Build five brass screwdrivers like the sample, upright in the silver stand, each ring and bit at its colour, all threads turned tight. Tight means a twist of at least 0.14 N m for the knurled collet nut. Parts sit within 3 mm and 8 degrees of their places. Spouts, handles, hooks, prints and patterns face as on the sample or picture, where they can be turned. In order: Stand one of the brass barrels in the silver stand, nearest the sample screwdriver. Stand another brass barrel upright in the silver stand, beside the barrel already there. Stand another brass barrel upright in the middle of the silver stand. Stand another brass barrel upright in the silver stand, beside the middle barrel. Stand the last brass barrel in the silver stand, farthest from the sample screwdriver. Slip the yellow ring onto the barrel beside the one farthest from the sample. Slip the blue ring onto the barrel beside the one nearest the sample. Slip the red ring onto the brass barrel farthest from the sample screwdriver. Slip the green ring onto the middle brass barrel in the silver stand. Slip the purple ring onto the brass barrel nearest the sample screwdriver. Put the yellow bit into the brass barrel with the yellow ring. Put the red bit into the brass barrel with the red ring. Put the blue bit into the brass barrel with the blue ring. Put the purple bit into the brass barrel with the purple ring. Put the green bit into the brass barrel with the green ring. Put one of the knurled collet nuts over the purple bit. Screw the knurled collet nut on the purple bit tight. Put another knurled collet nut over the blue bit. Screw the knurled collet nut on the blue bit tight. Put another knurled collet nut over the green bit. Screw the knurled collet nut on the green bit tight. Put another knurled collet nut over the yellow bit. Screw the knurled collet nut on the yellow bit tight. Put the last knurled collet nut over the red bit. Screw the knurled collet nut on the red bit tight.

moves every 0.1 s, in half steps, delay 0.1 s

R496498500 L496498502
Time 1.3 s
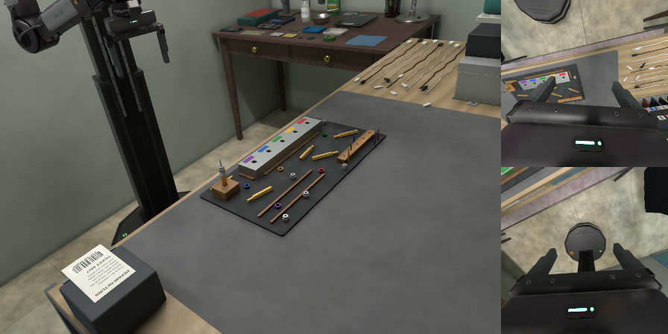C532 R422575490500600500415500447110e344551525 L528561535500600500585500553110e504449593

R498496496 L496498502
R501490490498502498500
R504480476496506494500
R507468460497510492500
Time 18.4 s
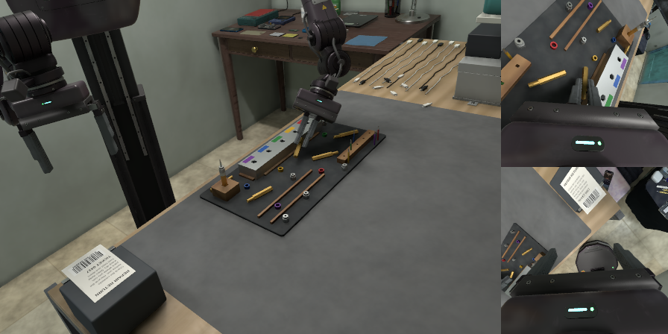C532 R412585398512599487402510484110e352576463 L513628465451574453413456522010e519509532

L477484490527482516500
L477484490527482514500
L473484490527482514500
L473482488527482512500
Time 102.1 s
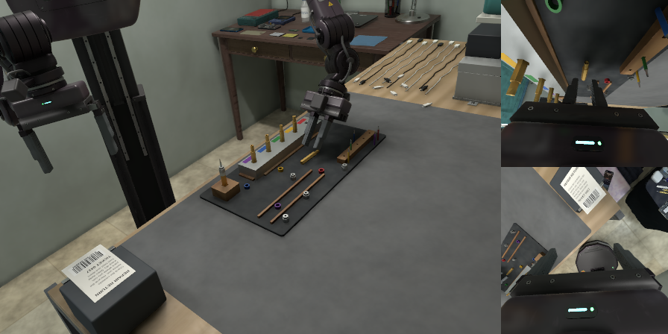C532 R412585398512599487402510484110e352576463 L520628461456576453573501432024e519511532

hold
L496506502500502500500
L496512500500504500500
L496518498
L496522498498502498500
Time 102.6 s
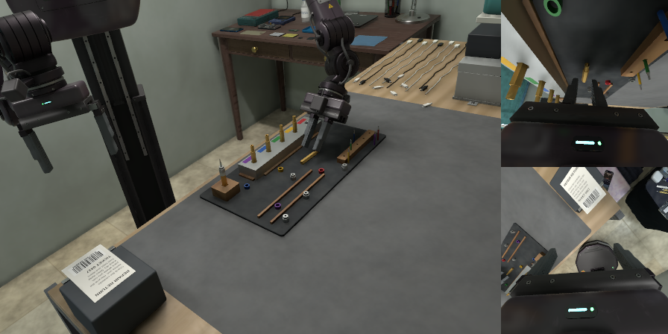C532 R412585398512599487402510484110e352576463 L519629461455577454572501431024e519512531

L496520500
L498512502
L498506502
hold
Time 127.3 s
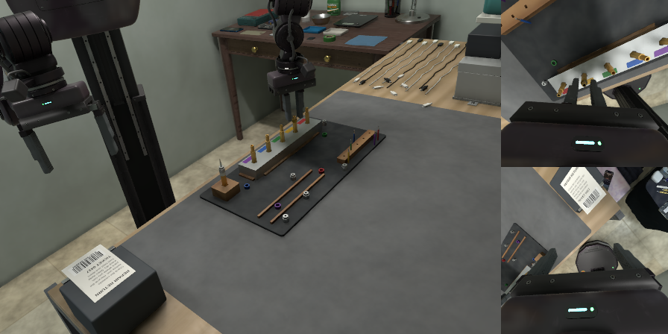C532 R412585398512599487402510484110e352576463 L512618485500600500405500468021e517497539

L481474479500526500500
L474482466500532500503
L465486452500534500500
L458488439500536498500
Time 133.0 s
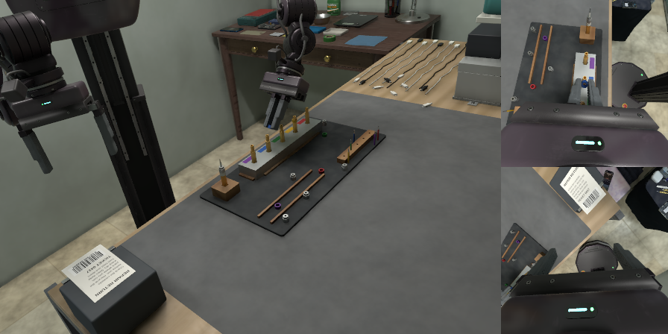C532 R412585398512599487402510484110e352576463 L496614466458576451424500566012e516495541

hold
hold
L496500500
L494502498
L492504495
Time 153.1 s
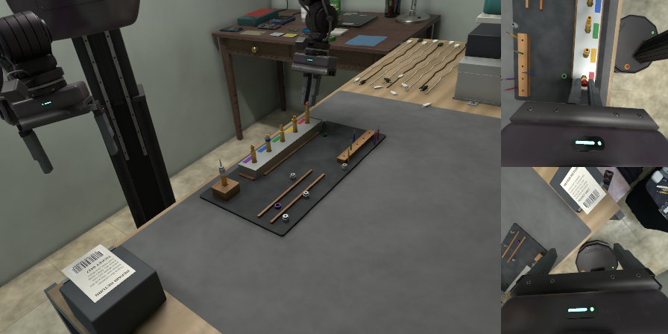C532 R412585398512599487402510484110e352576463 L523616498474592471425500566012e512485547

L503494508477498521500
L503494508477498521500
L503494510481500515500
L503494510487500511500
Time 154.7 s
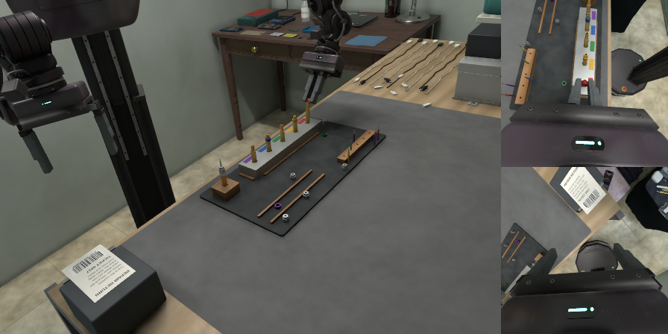C532 R412585398512599487402510484110e352576463 L524615499457576451425500566012e513491546

L496512500
L498510500
L498506502
L498506504502498498500
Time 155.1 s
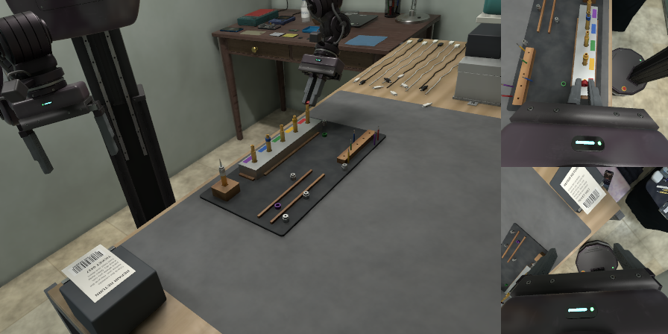C532 R412585398512599487402510484110e352576463 L523616498457576451424500566012e514492545

L496504500504500496500
L494502498506500494500
L492500495511500491500
L494498496513500489500
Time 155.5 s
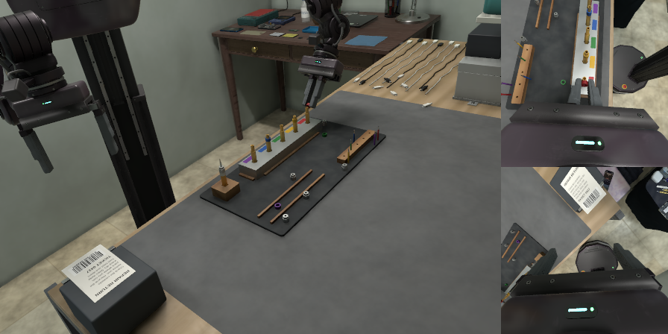C532 R412585398512599487402510484110e352576463 L523618498460579454424499565012e514492545

L494498496513500489500
L492498495515500489500
L492498495517500487500
L494498496517500483500
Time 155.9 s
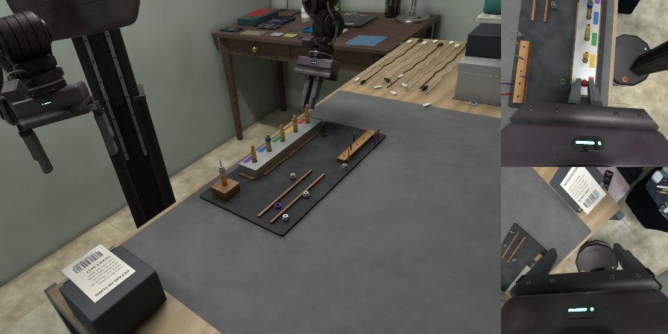C532 R412585398512599487402510484110e352576463 L522618497467586462424499565012e513489546

L492500495519500481500
L492500497523500479500e500502502
L494500498527502478500
L494500498527502478500
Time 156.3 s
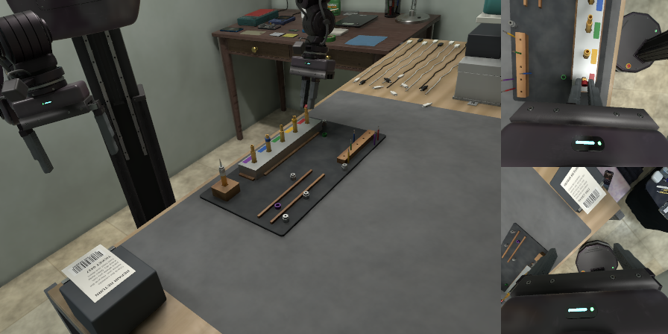C532 R412585398512599487402510484110e352576463 L522618497481595477424500565012e512486546

L494500498525500480500
L494502498521500481500
L496502500517500485500
L498504504508500493500
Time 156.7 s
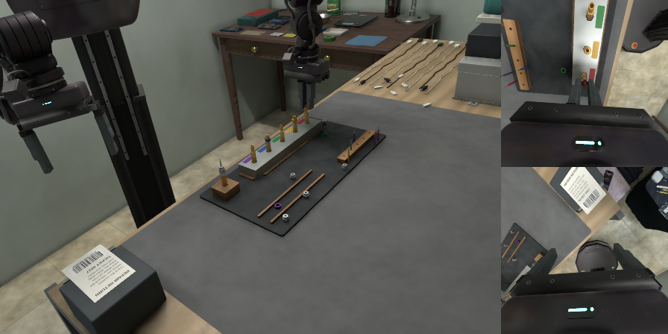C532 R412585398512599487402510484110e352576463 L522618497497600497424500565012e514489544

L502508506
L503510508
L502512506
L500516504
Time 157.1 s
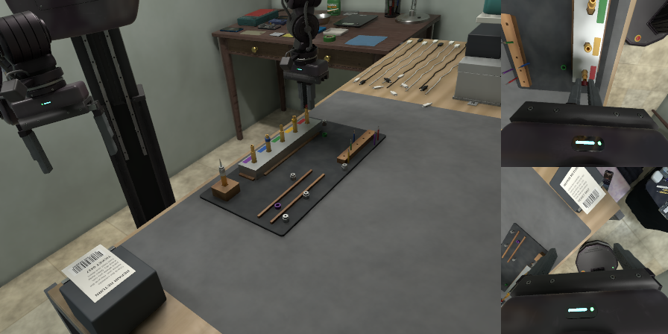C532 R412585398512599487402510484110e352576463 L523618498501600501424500565012e514490543

L498518504
L498520504
L498498502
L498496502
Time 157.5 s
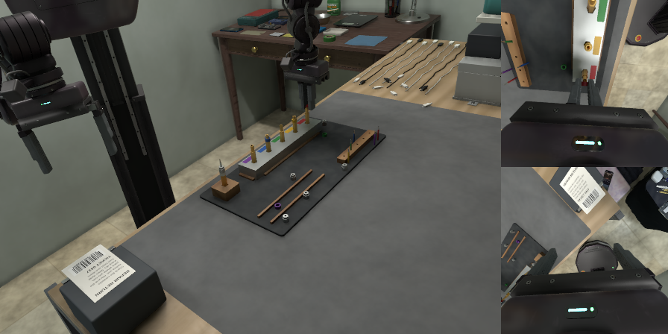C532 R412585398512599487402510484110e352576463 L523619498501600500424500566012e515490543

hold
hold
hold
hold
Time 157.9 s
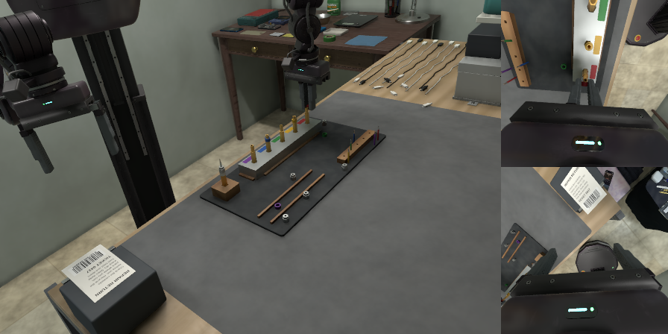C532 R412585398512599487402509484110e352576463 L523619498500600501424500565012e514490543

L498494502
L498490502496500504500
L498490504487500509500
L498494504481500515500
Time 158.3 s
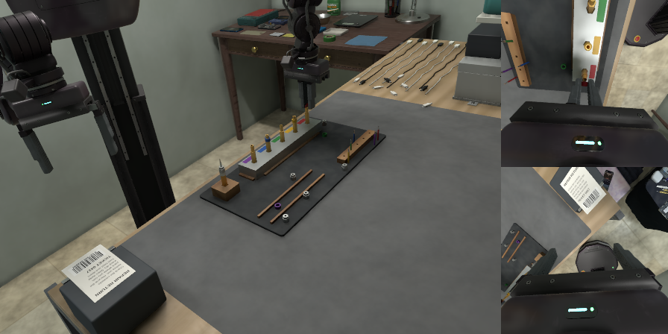C532 R412585398512599487402510484110e352576463 L523617498499600500424500565012e514489544

L500494504477500521500
L500494504475500522500
L502494506475500520500
L500496504475500520500
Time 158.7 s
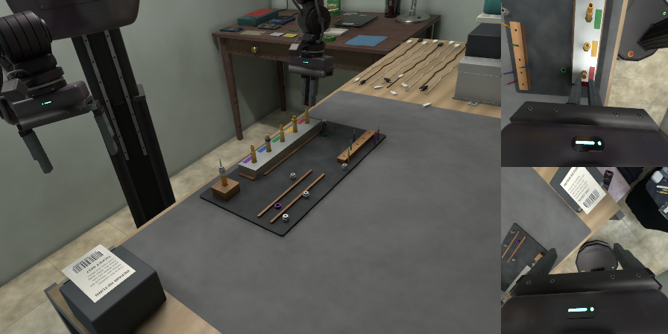C532 R412585398512599487402510484110e352576463 L523616499485597483424499565012e512485546

L500494504475500520500
L500494504475500520500
L500492506475500520500
L500492506475500520500
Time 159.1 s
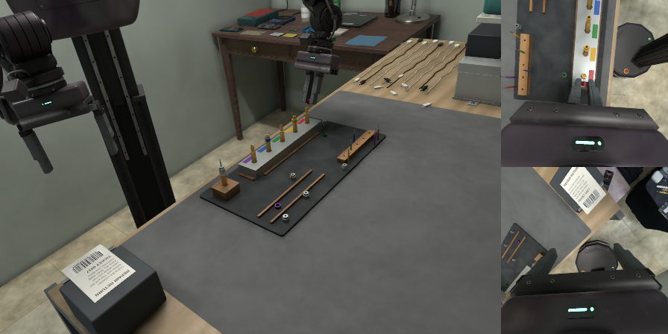C532 R412585398512599487402510484110e352576463 L524616499470589465424500565012e512486547

L500494506479500517500
L500494504485500513500
L500496502492500507500
L498498502
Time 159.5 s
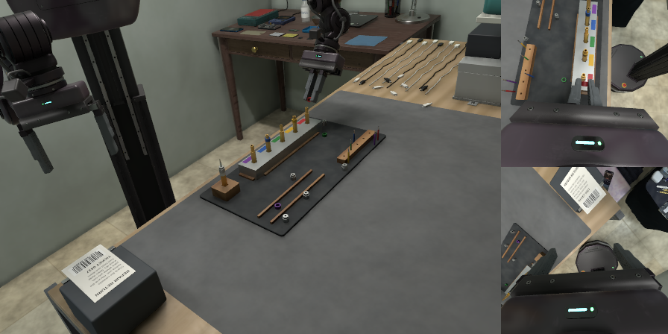C532 R412585398512599487402510484110e352576463 L525614500459578452424500566012e513490547

hold
hold
hold
hold
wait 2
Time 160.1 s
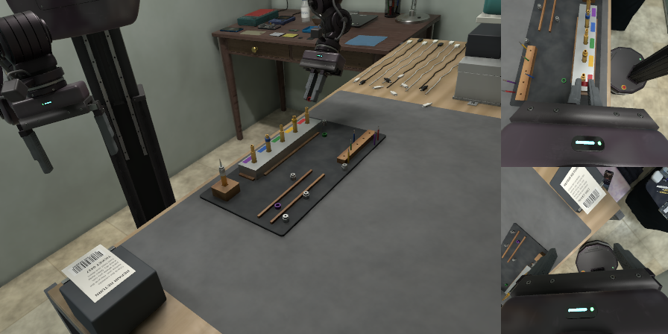C532 R412585398512599487402510484110e352576463 L525614500458577451424500565012e513490546

hold
L498498498
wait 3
L496500500
L492502495
L492502494
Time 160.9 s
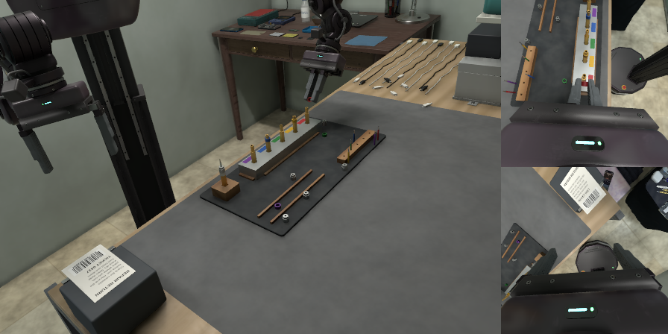C532 R412585398512599487402510484110e352576463 L525614500458577451424500565012e513491546

L493502492
L493502492
L492504494
L492504495
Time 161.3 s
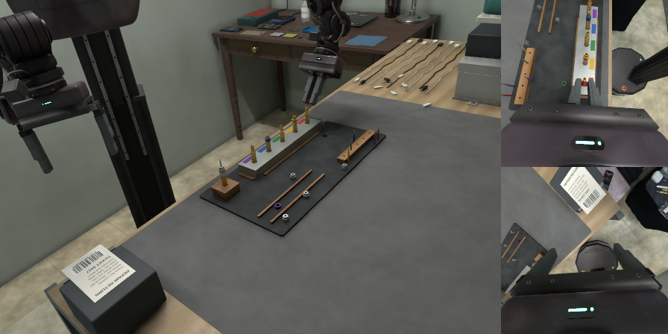C532 R412585398512599487402510484110e352576463 L523615498458577451424500566012e514491546

L492504495
L494504498
L496504500
L498506502
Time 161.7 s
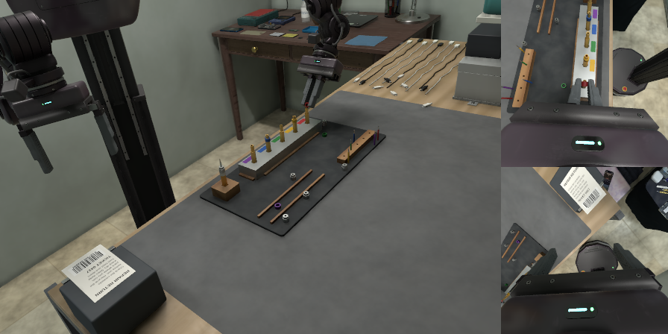C532 R412585398512599487402510484110e352576463 L522616497458576451424500566012e514492545

L496508500502500498500
L494508498508500493500
L494508498513500489500
L492508495515500489500
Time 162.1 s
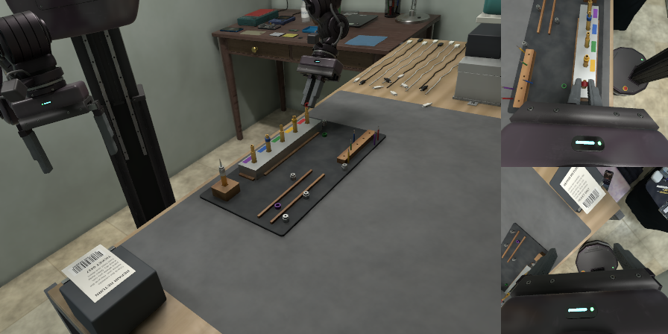C532 R412585398512599487402510484110e352576463 L522617496460578452424501565012e514492545

L490508495515500489500
L488508493515500489500
L487508491515500489500
L487510491517500487500
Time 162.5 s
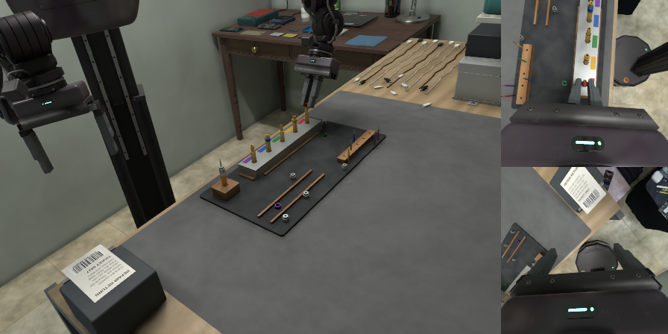C532 R412585398512599487402510484110e352576463 L522616496467586461424500565012e513488546

L487510491519500483500
L498498500496500504500
hold
hold
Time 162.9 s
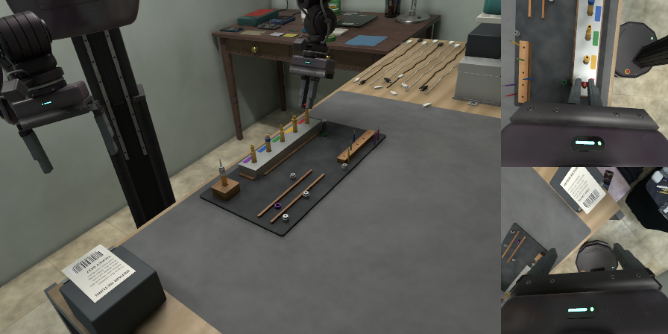C532 R412585398512599487402510484110e352576463 L521616495472590467424500565012e512487546

hold
hold
hold
hold
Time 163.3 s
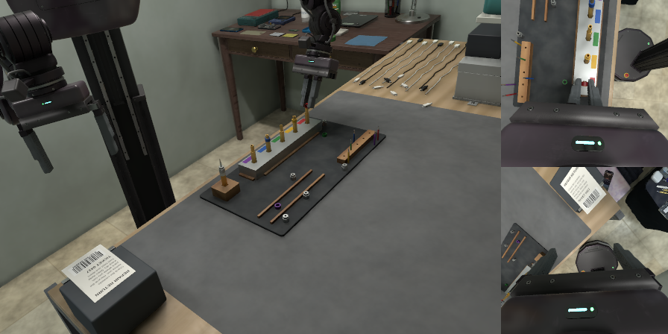C532 R412585398512599487402510484110e352576463 L522616495470589465424500565012e512487546

hold
L500494502
L498488502500502496500
L498484500503506488500
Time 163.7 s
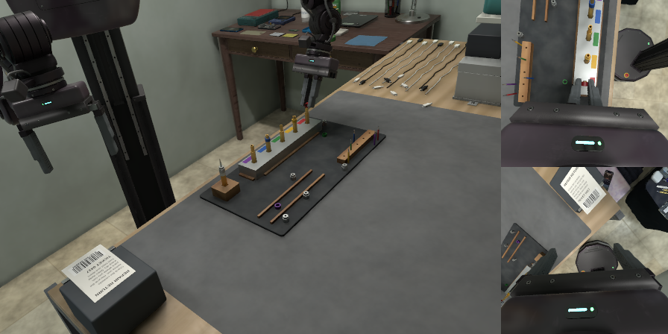C532 R412585398512599487402510484110e352576463 L522616496470589465424500565012e512487546

L502488496507510482500
L505498488510512477500
L505508482512514473500
L506514474514516473500
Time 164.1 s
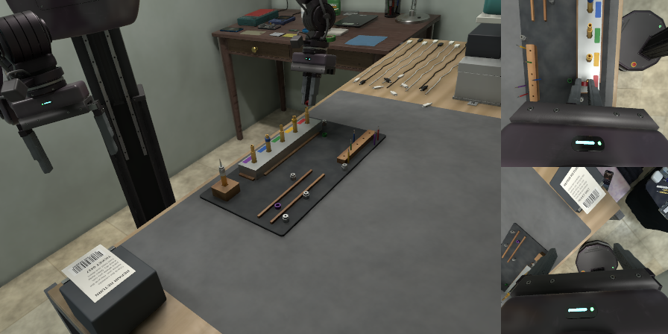C532 R412585398512599487402510484110e352576463 L523615494482594472430508571012e511484547

L508518470516516473500
L508522466516516473500
L508526462516516473500
L509528460516516473500
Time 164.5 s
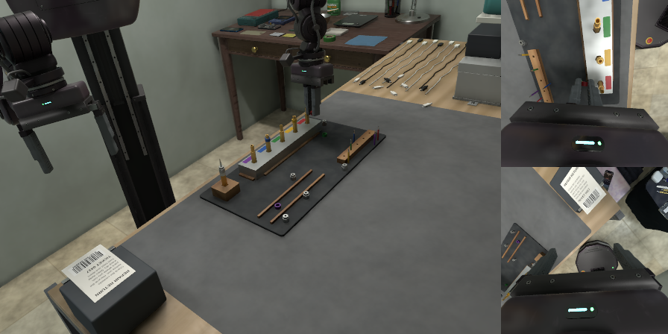C532 R412585398512599487402510484110e352576463 L525619486499599485442512581012e515489543

L509528460516516473500
L506526462518516473500
L508524464520514475500
L508522468520516475500
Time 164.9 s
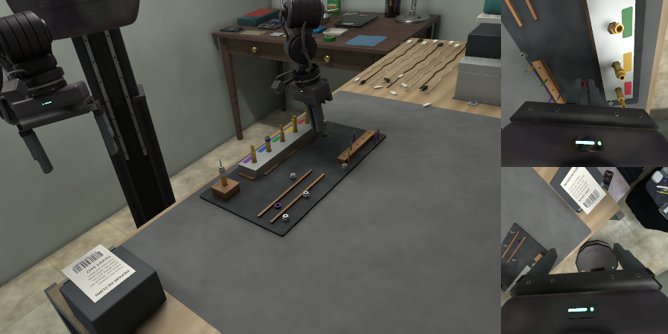C532 R412585398512599487402510484110e352576463 L527626478518598497455511589012e519503536

L508520474520516475500
L505518482519514477500
L505514488519512481500
L502512494515510485500
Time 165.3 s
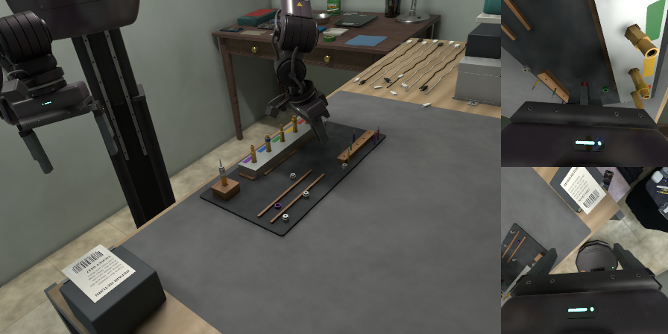C532 R412585398512599487402510484110e352576463 L530631472534594508467504594012e519517526

L500512500509506491500
L498512502
L498512502
hold
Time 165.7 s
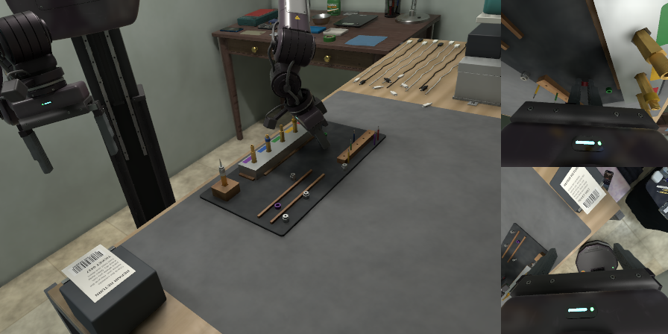C532 R412585398512599487402510484110e352576463 L530634472540591512471500596012e519524521

hold
hold
L498498502
hold
L498498504
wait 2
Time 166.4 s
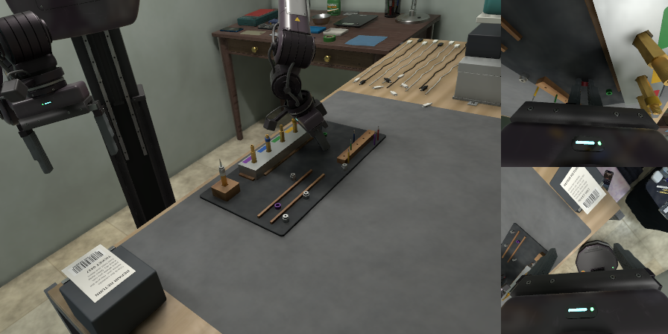C532 R412585398512599487402510484110e352576463 L530634472540591512470500596012e519524521

L498498502
hold
L498498502500500498513
hold
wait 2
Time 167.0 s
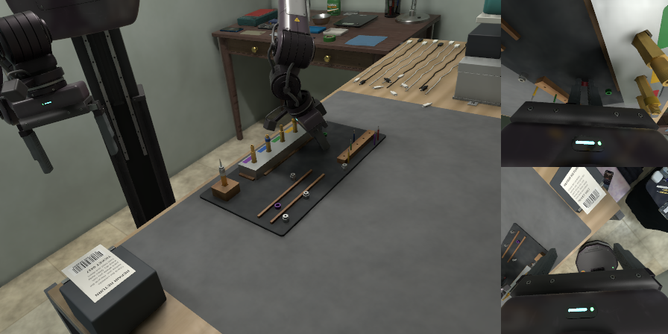C532 R412585398512599487402510484110e352576463 L530634472541591512470501596012e519524521

hold
hold
hold
L498492500500500502500
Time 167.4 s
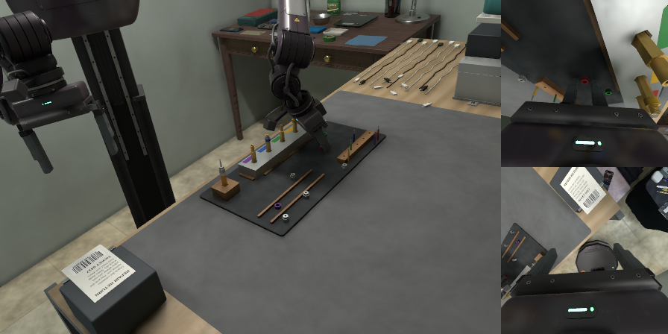C532 R412585398512599487402510484110e352576463 L530634472541591512470501596025e519524521

L496486500498498502500
L494480500496494506500
L492480499493490512500
L496482500489486515500
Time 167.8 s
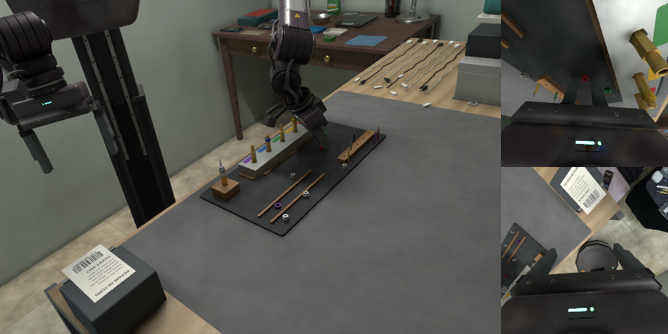C532 R412585398512599487402510484110e352576463 L529632472538592511469501595025e519522522

L498486500487482519500
L500488502489480519500
L500490502489480519500
L498494500489480521500
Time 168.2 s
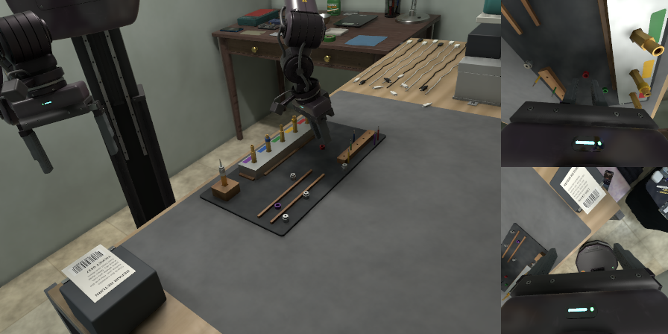C532 R412585398512599487402510484110e352576463 L529629472524597508456504590025e520517526

L498496500489480521500
L498500500491482519500
L496502500493484518500
L496502502495488514500
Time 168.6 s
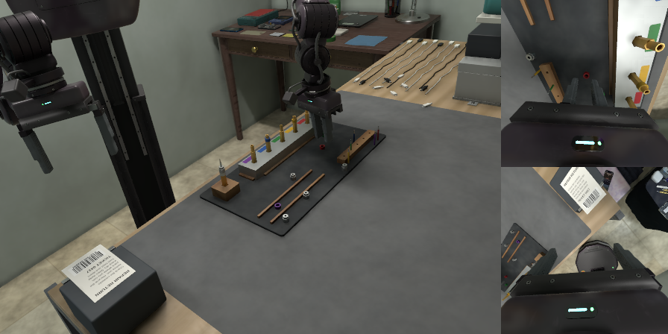C532 R412585398512599487402510484110e352576463 L529629471508600502443503582025e520513529

L496500502497492508500
hold
hold
hold
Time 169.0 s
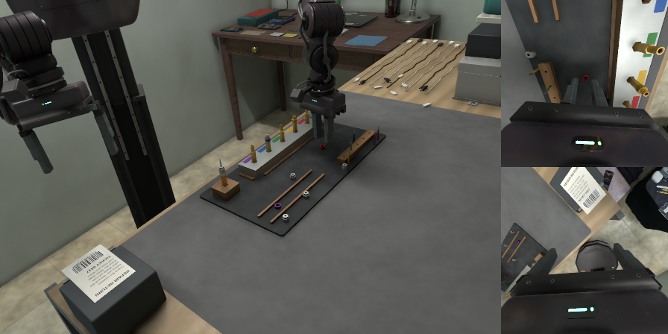C532 R412585398512599487402510484110e352576463 L529629471501600500437500578025e520513529

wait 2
L496506502500500502500
L496512502
L494518502
L494522502
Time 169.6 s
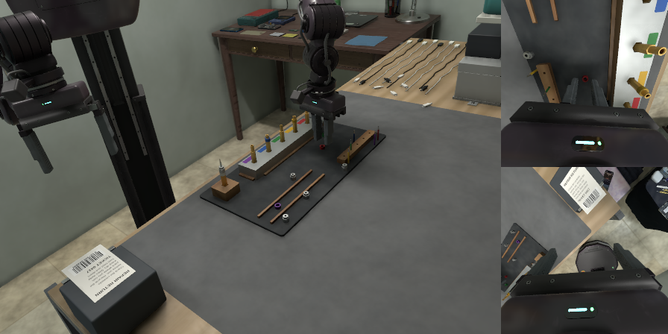C532 R412585398512599487402510484110e352576463 L529631471500600500437500578025e520514528

L496520502
L498512502
L498506502
hold
